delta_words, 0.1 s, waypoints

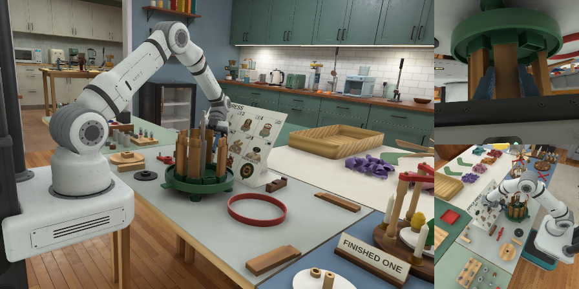R -12 309 1060, -17 65 -74, 97 0 -23, 35. Base. Camera 428, 2 26 96, 100 -7 0

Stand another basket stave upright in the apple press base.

R right 0 tipaway 0 open 10 B500500500
